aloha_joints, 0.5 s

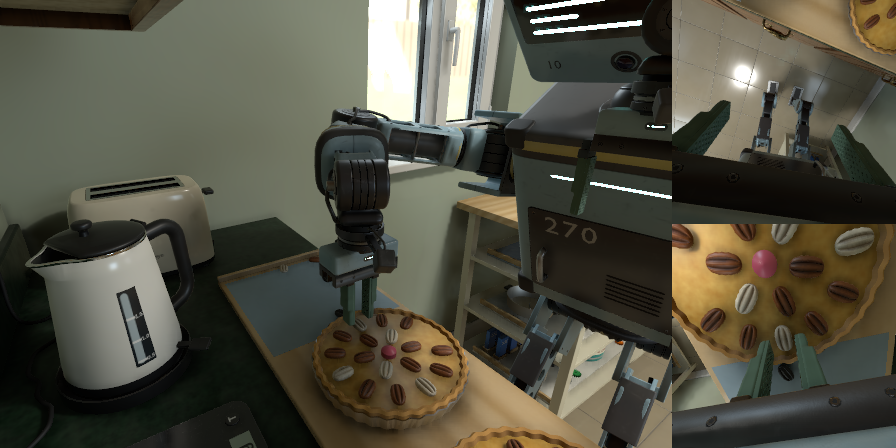R joints 127 35 -101 93 99 -85 -26, 537 -183 63, 0 -1 -100, 99 -13 0, 25. L joints 146 29 -81 115 -56 98 -88, 339 83 251, 0 0 -100, 0 -100 0, 110. Torso joints 421. Base. Camera 875 185 413, -58 -73 -37, -78 63 -1
[2.540, 0.497, -1.421, 2.015, -0.973, 1.712, -1.544, 1.00, 2.217, 0.616, -1.771, 1.625, 1.732, -1.491, -0.459, 0.22, 0.421, 0.000, 0.000, 0.000]

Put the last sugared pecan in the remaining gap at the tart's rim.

[2.545, 0.498, -1.418, 2.013, -0.970, 1.715, -1.544, 1.00, 2.270, 0.857, -1.797, 1.681, 1.737, -1.536, -0.547, 0.22, 0.419, 0.000, 0.000, 0.000]
